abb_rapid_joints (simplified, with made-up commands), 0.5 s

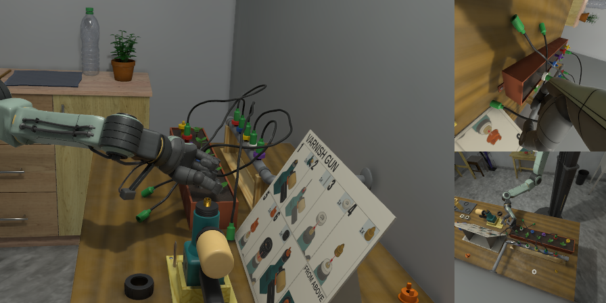R joints -26 16 79 57 -66 -158, 577 431 114, 66 65 -39, -75 61 -25, 15, tips 22 32 129, 23 81 131, 8 52 89, -13 49 80. Torso joints 726. Base. Camera 1332 -272 564, -69 64 -33, 66 74 7
MoveAbsJ [-26.1,15.8,79.1,56.9,-65.6,-157.8], v10, fine, tool0;
g_MoveTo 14.9;
Set_thumb [22.4,32.3,129.0];
Set_index [23.0,80.5,130.7];
Set_middle [8.3,52.1,89.3];
Set_ring [-13.3,48.6,79.7];
Set_torso [725.8];
Set_base [0.0,0.0,0.0];

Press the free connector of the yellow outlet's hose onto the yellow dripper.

MoveAbsJ [-27.1,18.7,73.4,56.3,-63.2,-160.0], v50, fine, tool0;
g_MoveTo 15.1;
Set_thumb [22.3,31.7,129.1];
Set_index [23.0,80.4,130.6];
Set_middle [8.3,52.1,89.4];
Set_ring [-13.3,48.5,79.6];
Set_base [-0.1,0.0,0.0];
